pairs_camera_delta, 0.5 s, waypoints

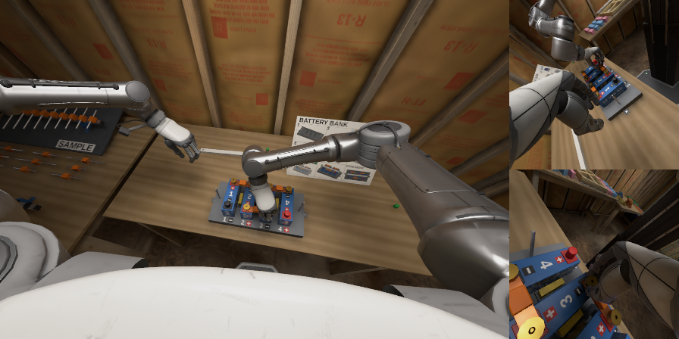R 47 158 664, 0 56 83, 32 78 -53, 14, tips 16 33 133, 27 64 135, 6 63 134, -11 44 65. L -255 -48 639, 0 57 82, -96 -23 17, 28, tips 15 -28 134, 26 -72 135, 7 -73 135, -11 -44 71. Base. Head 5 55. Camera 761, 0 -57 -82

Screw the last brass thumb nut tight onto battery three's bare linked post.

R: position x=+0 y=+1 z=+0 rotation rx=+0.0 ry=+11.5 rz=+16.7 grip=-14 thumb thumb_x=+4 thumb_y=+34 thumb_z=-15 index index_x=-5 index_y=-18 index_z=-7 middle middle_x=+0 middle_y=-14 middle_z=-6 ring ring_x=+0 ring_y=+1 ring_z=-4 | L: position x=+0 y=+0 z=+0 rotation rx=+0.0 ry=-0.1 rz=+0.0 grip=+1 thumb thumb_x=+0 thumb_y=+0 thumb_z=-1 index index_x=+0 index_y=+0 index_z=+0 middle middle_x=-1 middle_y=+0 middle_z=+0 ring ring_x=+0 ring_y=+0 ring_z=-1 | base forward=+0 left=+0 turn_left=+0.0 | head pan=+0.1 tilt=+0.0
